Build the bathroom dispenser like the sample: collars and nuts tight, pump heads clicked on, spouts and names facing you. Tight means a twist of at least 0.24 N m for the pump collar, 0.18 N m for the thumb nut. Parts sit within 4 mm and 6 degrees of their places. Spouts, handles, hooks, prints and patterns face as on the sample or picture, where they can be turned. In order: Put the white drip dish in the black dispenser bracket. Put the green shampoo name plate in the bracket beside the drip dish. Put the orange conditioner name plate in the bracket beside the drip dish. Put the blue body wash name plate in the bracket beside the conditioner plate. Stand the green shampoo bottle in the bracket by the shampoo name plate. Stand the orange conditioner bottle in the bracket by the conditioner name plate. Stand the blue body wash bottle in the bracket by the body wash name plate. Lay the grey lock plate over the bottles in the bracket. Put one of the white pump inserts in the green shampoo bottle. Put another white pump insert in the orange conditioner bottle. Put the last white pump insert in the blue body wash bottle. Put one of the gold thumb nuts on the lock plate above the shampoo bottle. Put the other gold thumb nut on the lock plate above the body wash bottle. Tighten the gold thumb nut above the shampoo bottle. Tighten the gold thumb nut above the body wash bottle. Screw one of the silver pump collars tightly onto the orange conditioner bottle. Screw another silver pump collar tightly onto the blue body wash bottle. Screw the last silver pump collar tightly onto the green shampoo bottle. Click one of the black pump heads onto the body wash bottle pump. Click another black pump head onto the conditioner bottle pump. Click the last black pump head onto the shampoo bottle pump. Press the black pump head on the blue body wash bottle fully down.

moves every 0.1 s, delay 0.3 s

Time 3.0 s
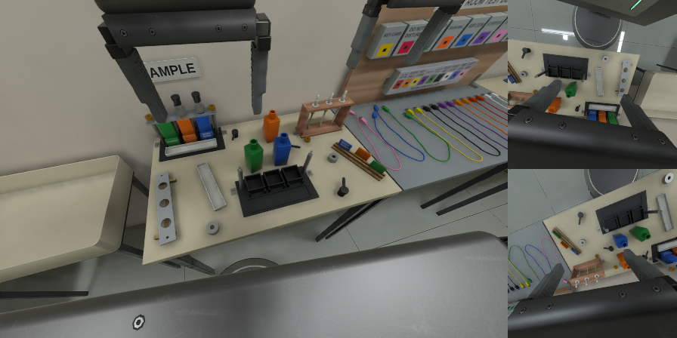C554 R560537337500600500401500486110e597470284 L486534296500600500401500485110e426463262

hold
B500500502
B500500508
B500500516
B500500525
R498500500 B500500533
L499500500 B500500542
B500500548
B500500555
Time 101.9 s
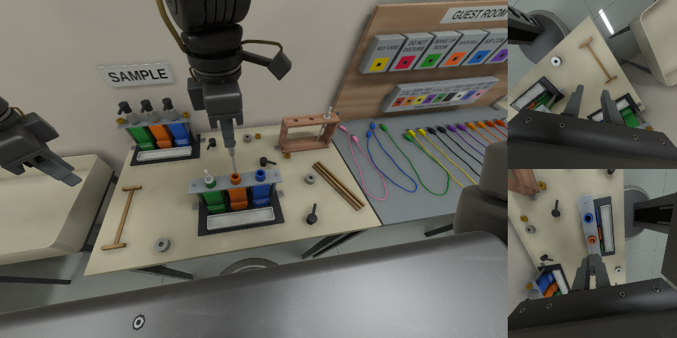C554 R488562310500600500521500402010e552479308 L408572296500600500424500565033e363495254

R500534500
R500525500
R500519499
R500515499
R500514500
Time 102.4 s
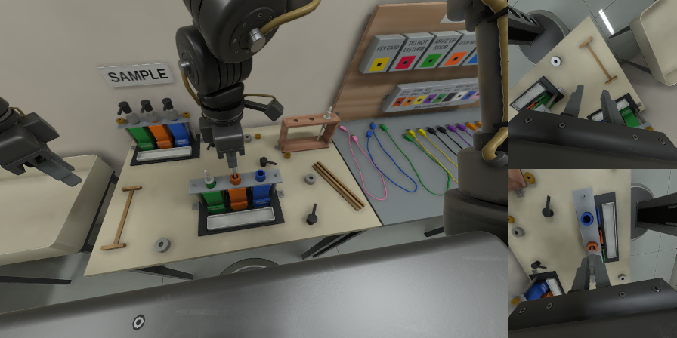C554 R488580310500600500521500402011e548487315 L408573296500600500424500565033e363495254

R500515500
R500516500
R500516500
R501515500
R500510500
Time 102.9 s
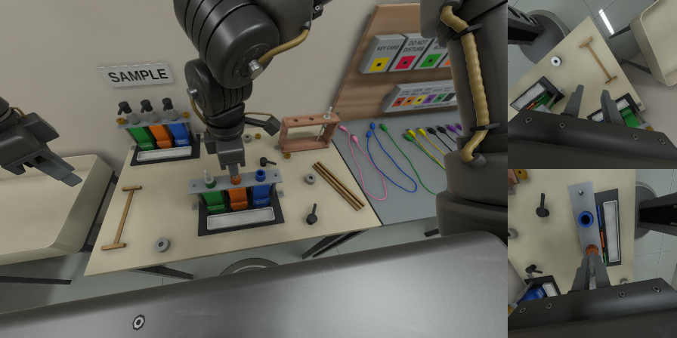C554 R487587310500600500520500402011e545492319 L408573296500600500424500565033e363495254

hold
hold
hold
R501501500500500500508
hold
hold
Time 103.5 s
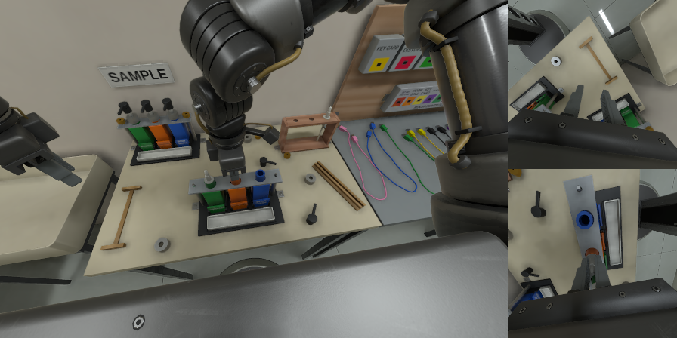C554 R487592310500600500521500402011e544496321 L407573296500600500424500565033e363495254

R500499500
hold
hold
hold
R500488500
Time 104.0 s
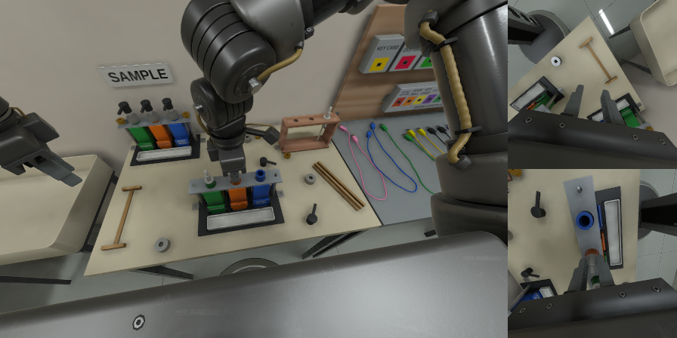C554 R488592310500600500521500402019e544496321 L408573296500600500424500565033e363495254

R501476501e508483489
R508465506
R518463514500500500503
R531471526
R542482535
R548493540e546499501
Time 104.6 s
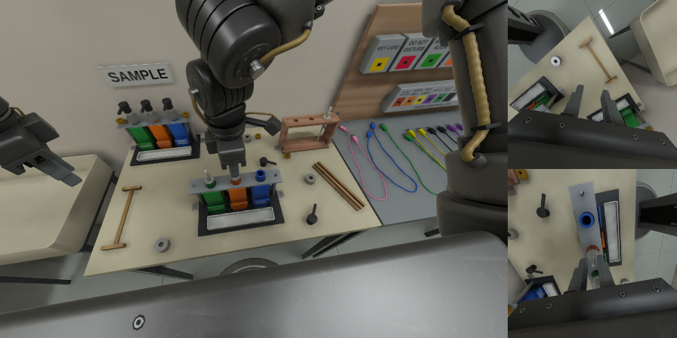C554 R488585311500600500521500402019e547491318 L408573296500600500424500565033e363495254

R550496542e545501500
R550498541e542503500
R549499540500500499503e538505500
R549501541e535506499
R549502542e531507499
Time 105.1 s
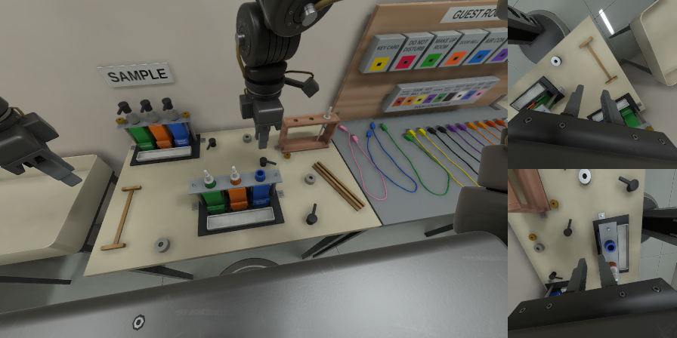C554 R507576326499600500521500402022e567488317 L407572296500600500424500565033e362495254

R549503542e529507499
R549503541e525507499
R549503541e522508499
R549502541501500500503e518508500
R548503541e514508501
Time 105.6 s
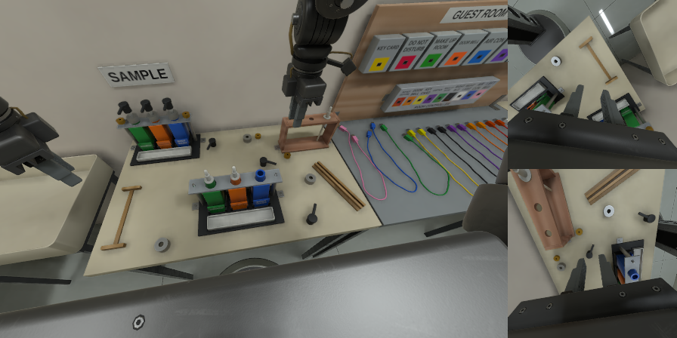C554 R528576344500600499521499402025e584491317 L408572296500600500424500565033e363495254

R548504540501500500504
R545505538
R539505534
R527507524
R516509514
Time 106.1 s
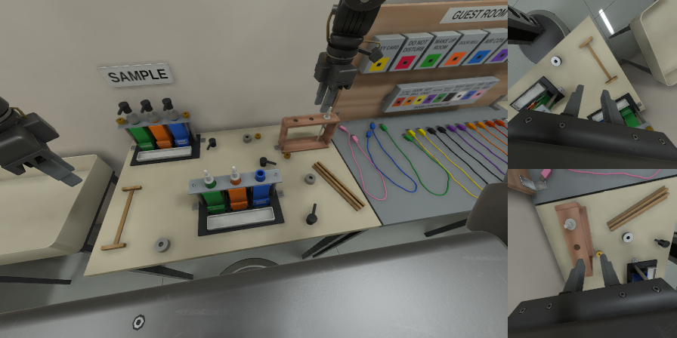C554 R553578365499600500521500402029e593495317 L407573296500600500424500565033e362495254

R506507506
hold
hold
hold
hold
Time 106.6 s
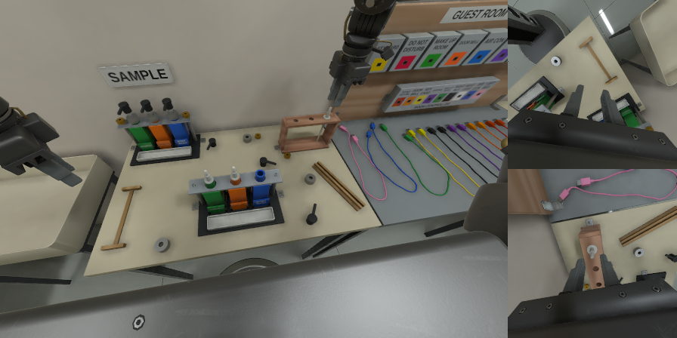C554 R566582375499600500521500402029e594499320 L407573296500600500424500565033e362495254

R499509499
R498518499
R498526499
R499527500e507520509
R500525499e508522510
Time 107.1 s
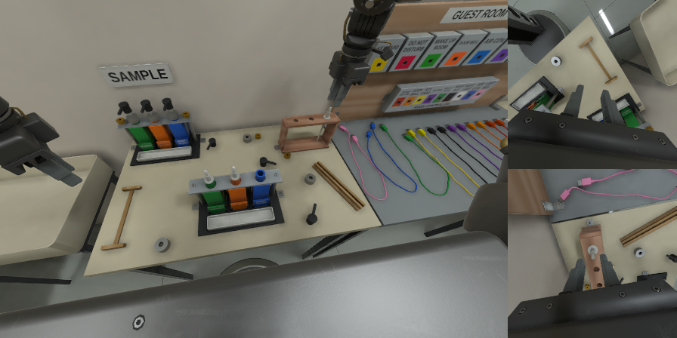C554 R566582376500600500521500402029e594500320 L408573296500600500424500565033e363495254

R501520500e507518507
R500511500e503509504
hold
hold
R500499500500500500481
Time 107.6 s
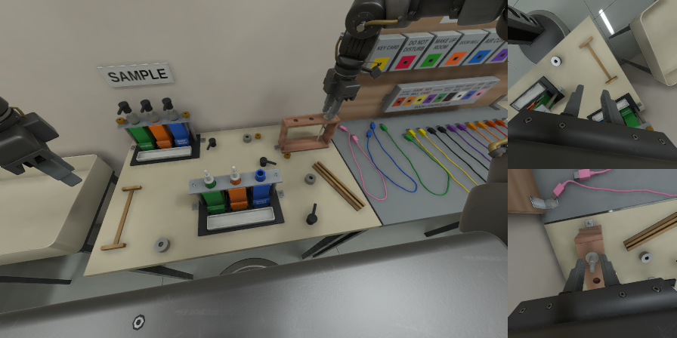C554 R565594375500600500521500402029e597508324 L407572296500600500424500565033e362495254

hold
hold
hold
R500500500500500500497
hold
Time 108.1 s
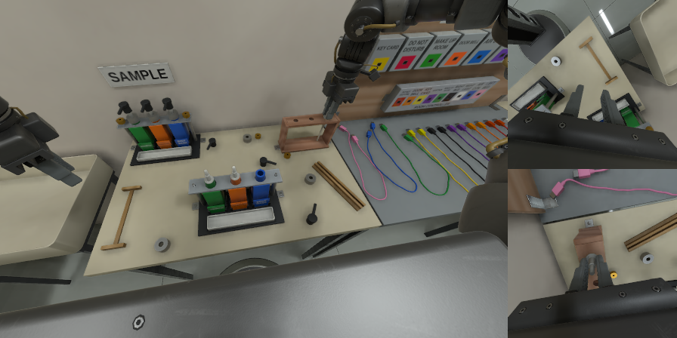C554 R565595375500600500521500402011e597509324 L408572296500600500424500565033e363495254

hold
R500489499
R500476499
R500461500
R500454500
R500449500
R499449498
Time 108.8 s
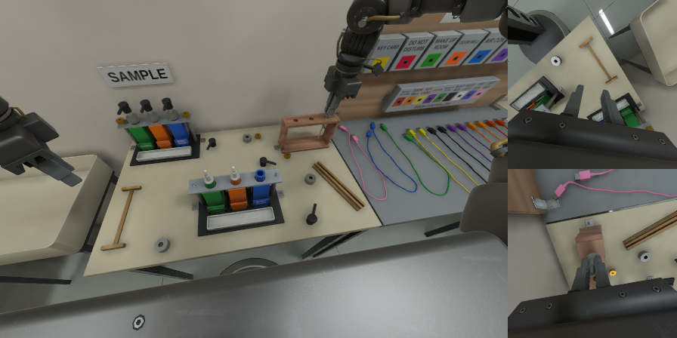C554 R565590375500600500521500402010e597507323 L407572296500600500424500565033e362495254

R494454493e482469484
R486461486e484469482
R474474473e493475482
R463485462e499481483
R458493456e500483483
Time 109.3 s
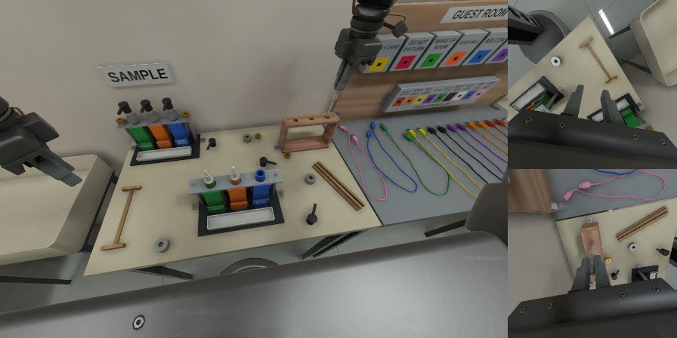C554 R564567374499600500521500402010e591495317 L407572296500600500424500565033e362495254

R457495455e498485486
R457496455
R456496454
R456497455
R455497454
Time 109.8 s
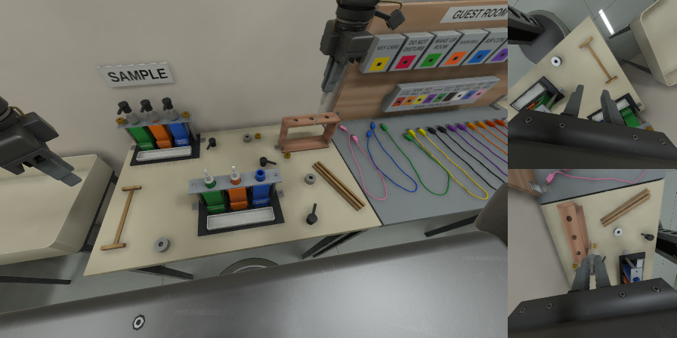C554 R546561356500600500521500402011e589485309 L407572296500600500424500565033e363495254

R455497455e481491497
R456497455
R456497455
R456498454
R459500458
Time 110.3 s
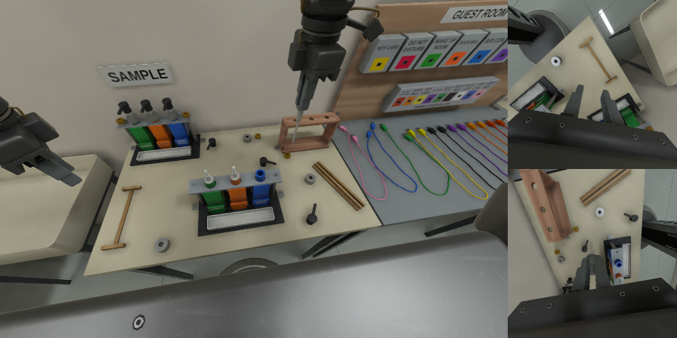C554 R526559335500600501521501402011e584481307 L407572296500600500424500565033e363495254

R465502463
R475505474
R485508485e487500501
R493507494e493500501
R498503498e498500500
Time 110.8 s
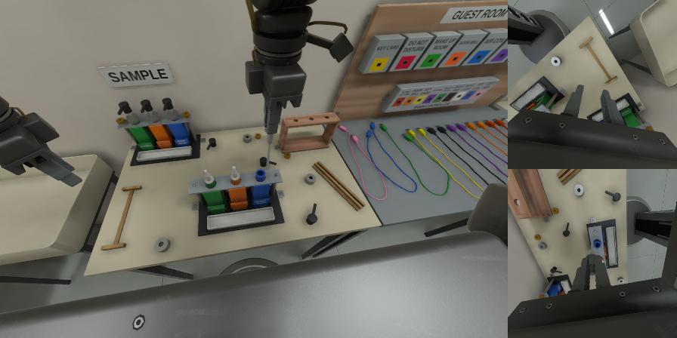C554 R507559315500600501521501402011e572478306 L408573296500600500424500565033e363495254

hold
hold
hold
R500509500
R499520500
R500534500
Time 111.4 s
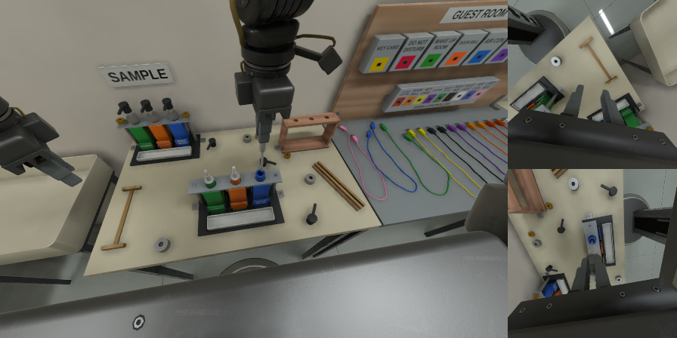C554 R504561312500600500521500402011e568478307 L408572296500600500424500565033e363495254

R499540501
R500539500
R500534499
R500525499500500500500
R500519499e493508507
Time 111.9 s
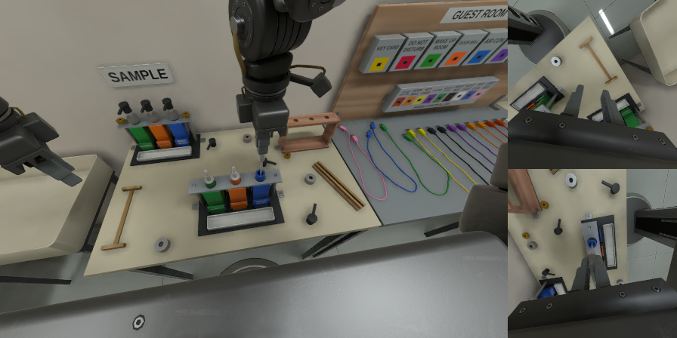C554 R504571313500600500521500402011e566483313 L408572296500600500424500565033e363495254

R500515500
R500514500
R500515500
R500516501
R501517500
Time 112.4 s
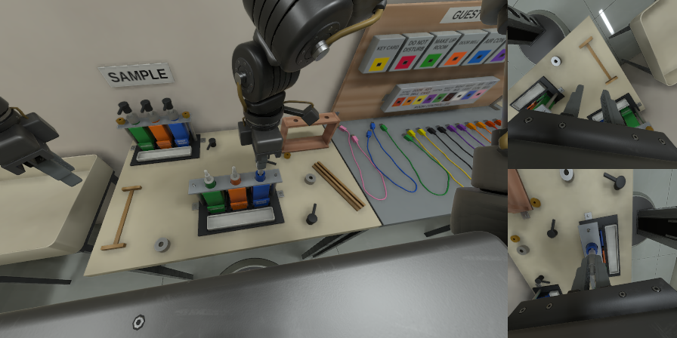C554 R504583312500600500521500402011e562489318 L407572296500600500424500565033e363495254

R501515500
R500509499
R500504500
hold
hold
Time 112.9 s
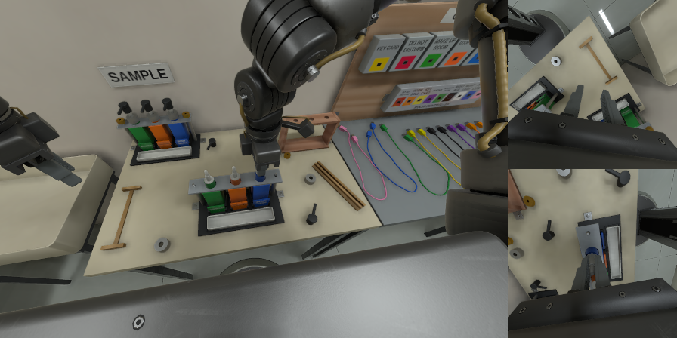C554 R504591312500600500521500402011e560494322 L408573296500600500424500565033e363495254

R500500500500500500508
hold
hold
hold
hold
hold
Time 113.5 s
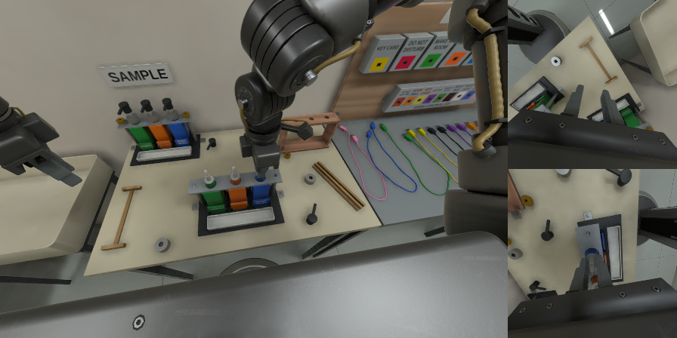C554 R504592312500600500521500402019e560495323 L408572296500600500424500565033e363495254

R500488500
R500475500500499500500
R500459500500494500500e512474480
R501450499500488500503e514470474
R501442500500481500500e515467469
R500439500500477500504e514468467
R500437500500474500500
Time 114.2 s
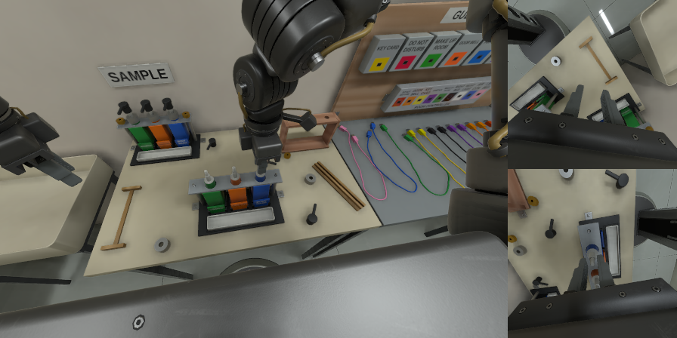C554 R504584312500600500523500403019e562490319 L408573296500600500424500565033e363495254

R500437499500473500500
R500437499500472500500
R500437500500472500503
R500437500500473500500e491471452
R500440502500473499500e484472448
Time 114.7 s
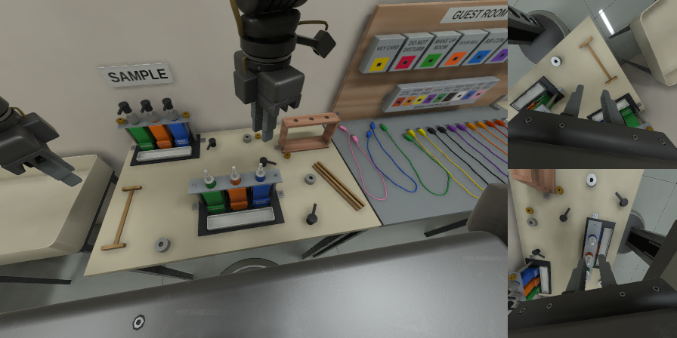C554 R504556312500600500557500418023e568475303 L407572296500600500424500565033e363495254

R499446509501473499500e476476450
R499460518501472500503e471485462
R500493528500473500500e482498493
R501526536500472500500e495511526
R502549539500473500500e503519544
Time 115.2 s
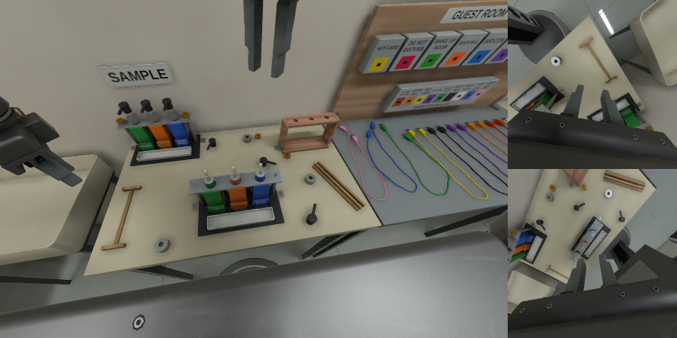C554 R504527314500600500587500451026e564462281 L407573296500600500424500565033e363495254

R502554539500473500503e503521543
R501553536501473500500
R499551533501473500500
R499552534501473500500
R500553535500473500503
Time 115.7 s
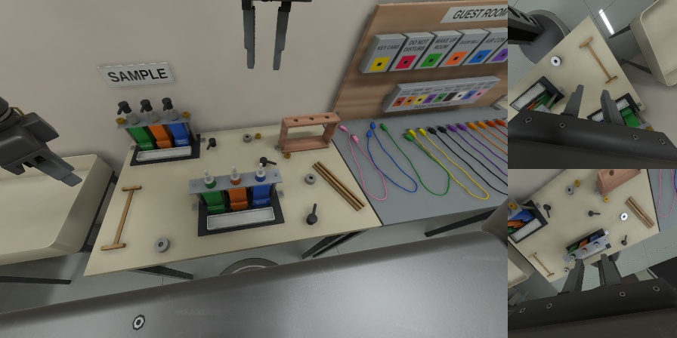C554 R504536329500600499600500493032e560466289 L407572296500600500424500565033e362495253

R501553536500473501500
R501553536501473501500e492530534
R501552536501473501500e493535536
R500553535501473500503e492540538
R500553535501473500500e492543536
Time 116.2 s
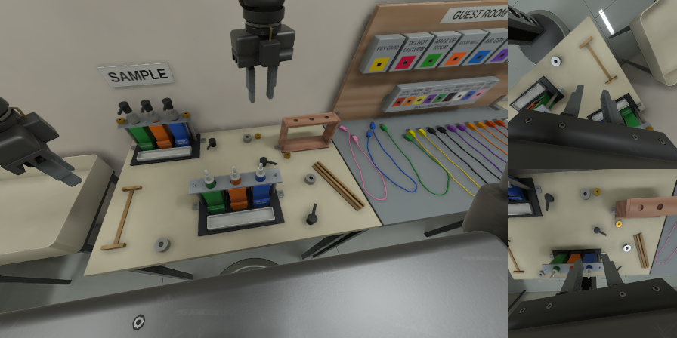C554 R504561345500600499593500537035e556477305 L408573296500600500424500565033e363495254

R500553535501473500500e492547535
R501552536501473500500e492550532
R501552535501473500503e490551529
R500552535501473500500e487551524
R500551534500473500500e486552520
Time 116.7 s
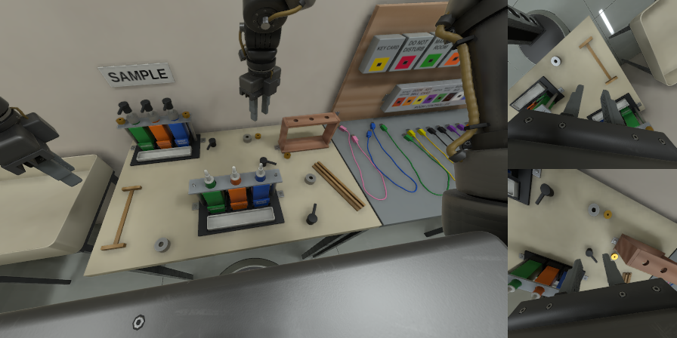C554 R504586362500600499567500574038e552496322 L408572296500600500424500565033e363495254

R500548532500475500500e484551516
R500543527501478500500e485546512
R500535518501484500500e489537508
R500524509501490500500
R500513503
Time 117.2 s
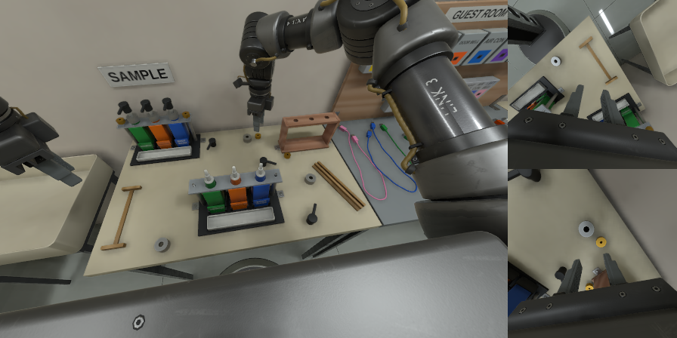C554 R505610378500600499530501596041e546520334 L408572296500600500424500565033e363495254

hold
hold
R500500500
hold
R500504500
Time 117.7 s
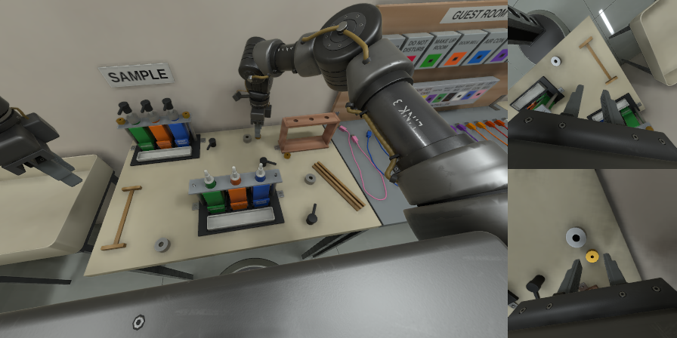C554 R505621383500600500514500599041e542531336 L408573296500600500424500565033e363495254

R500511500
R500517500
R500518500
R500513500
R500507500
hold
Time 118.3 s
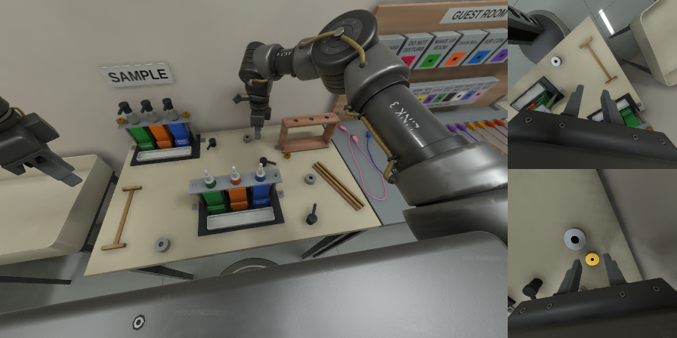C554 R505625383500600500514500599041e542534336 L408573296500600500424500565033e363495254

hold
R500500500500500500481
hold
hold
hold
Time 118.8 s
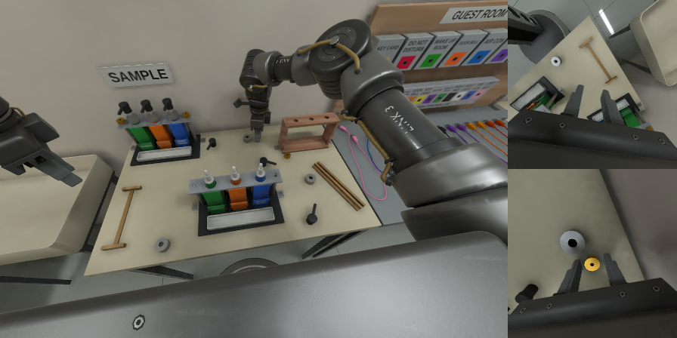C554 R505628383500600500514500599041e542536337 L408573296500600500424500565033e363495254

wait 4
R500488499500496500500
R499476498500492500500
R496459493500484500500
R493451485500477500500
R488446477500472500500
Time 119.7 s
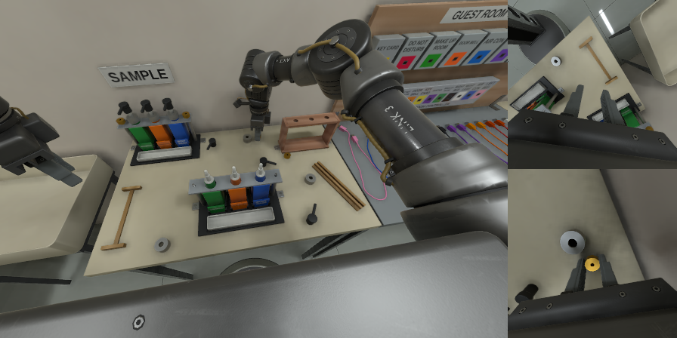C554 R504627383500600500513500599025e542535337 L408573296500600500424500565033e363495254

R484450470499471500500
R479455464499470500500e500462485
R477459460499470500500
R475463457500470500500
R475466455499470500500
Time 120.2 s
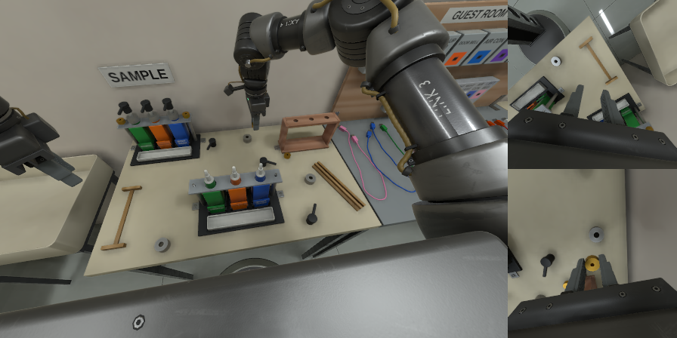C554 R500606375500600501476500597025e543516332 L407573296500600500424500565033e363495254

R473469452499470500500
R473471452499471500500
R471473451500471500500
R472475451500471500500
R472479450500470500500
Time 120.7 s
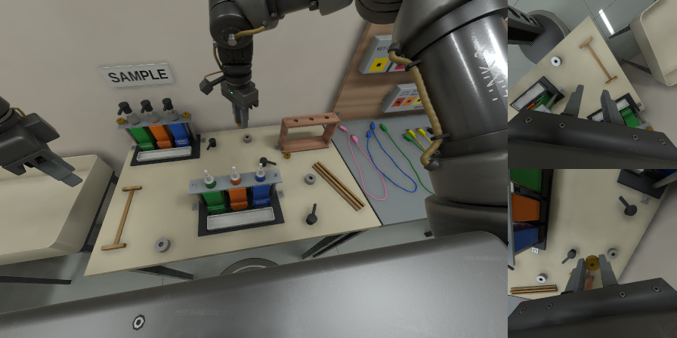C554 R489588355500600500433500574025e542501323 L408573296500600500424500565033e363495254

R471481449499470500500
R471485448499471500500
R470490447499471500500
R471501448500470501500
R472512451500471500500
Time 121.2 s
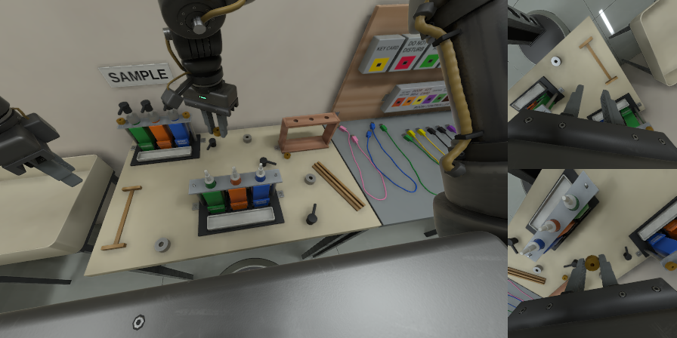C554 R475577332500600501406500533025e535489312 L408573296500600500424500565033e363495254

R479526463500473500500
R486535476499476500500
R494534489499483501500
R498526496499490501500
R500514499500496501500e497510507
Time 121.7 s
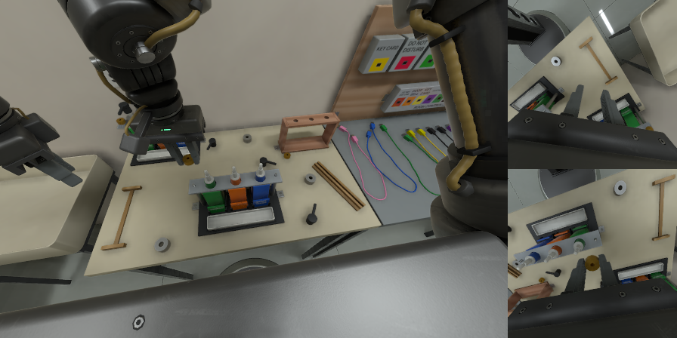C554 R462579309501600501401501486025e523487304 L408573296500600500424500565033e363495254

Re499506504
R500500500
hold
hold
hold
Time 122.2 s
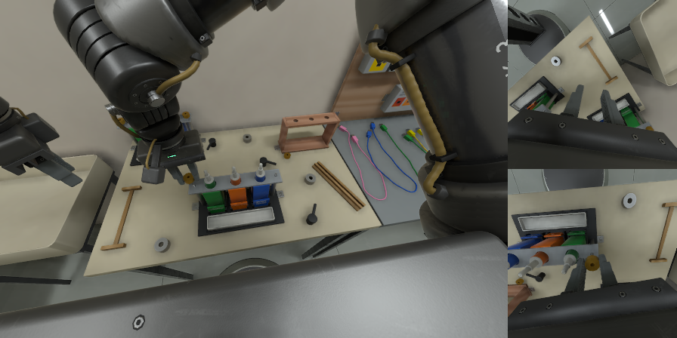C554 R460590305500600500405500470025e519492307 L407573296500600500424500565033e363495254

R500506501
R500511501
R501513500
R501510500
R500508500
R500506500
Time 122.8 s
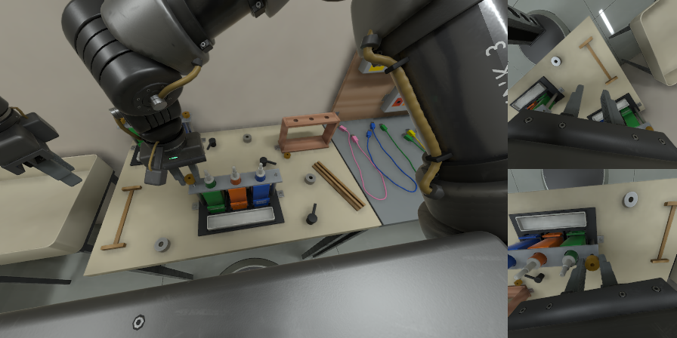C554 R460592306500600500405500470025e519494307 L408572296500600500424500565033e363495254

R500506500
R500505500
R500504500
hold
hold
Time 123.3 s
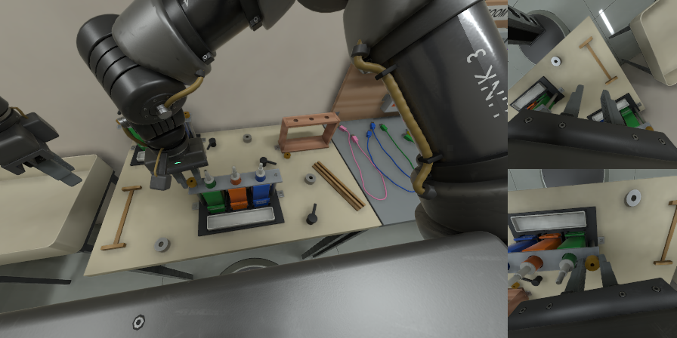C554 R460596306500600500405500470025e518496309 L408572296500600500424500565033e363495254

R501490500501507500508
R502478501502516500510
R505460504502529501500
R511448507503537503500
R522452514503543503500
R531461522503544503500
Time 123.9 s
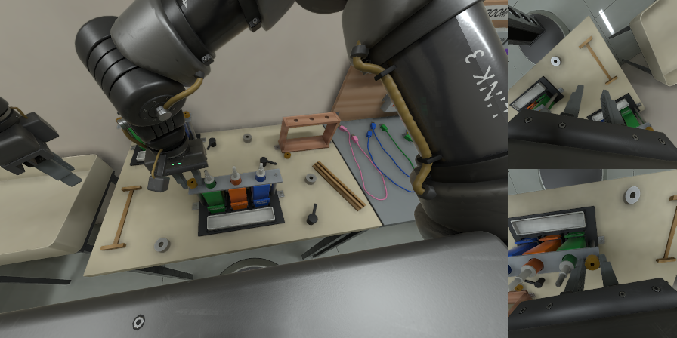C554 R461594306500600501402500478032e519495308 L408573296500600500424500565033e363495253

R539477528502544504500
R545491531502545504500
R549504533502545505500
R548512533502545505497
R546519532502545506497
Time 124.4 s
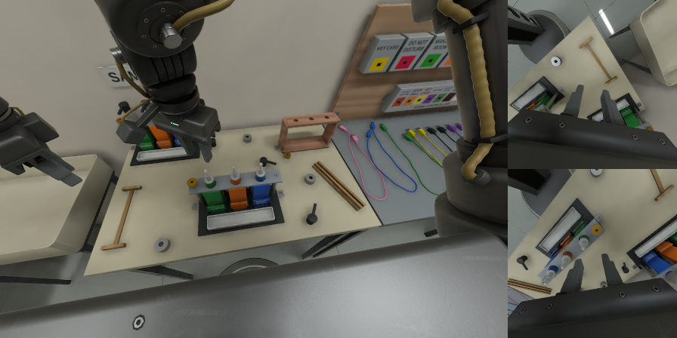C554 R471574314497600507410494543035e535486309 L408573296500600500424500565033e363495254

R544523531501545506510
R544525530501544507503e542519518
R544526530501544508505e541520516
R543527529501544508500e541522514
R543528529501545509504e541525513
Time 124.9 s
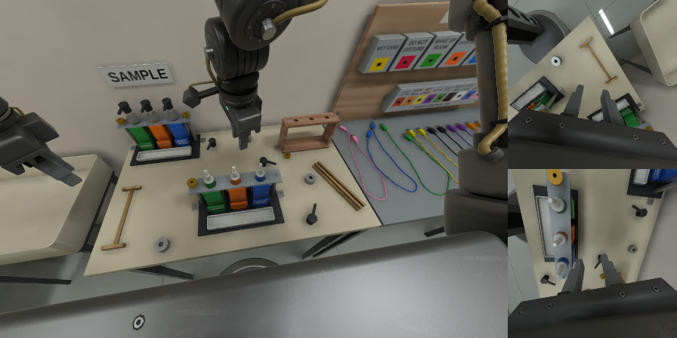C554 R493580329495599512464486592032e556492320 L408572296500600500424500565033e363495254

R542529529501544509500
R541530529500544510500
R541531528500544510500
R540532527500543511503
R535532524500539510500
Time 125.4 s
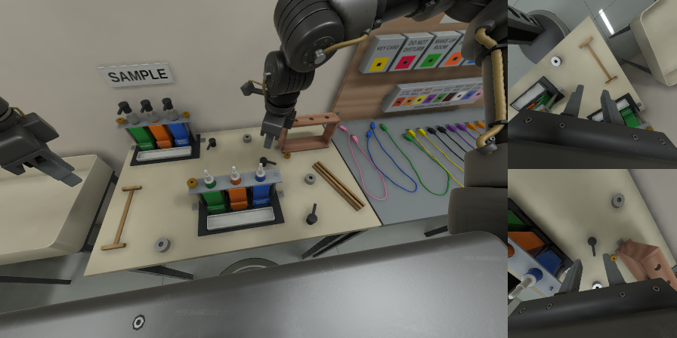C554 R514593343492598519536485592039e576503327 L407572296500600500424500565033e363495254

R528531519500534509500e526526502
R517526512500524506500
R508520506500514504500
R501511502500506502500
hold
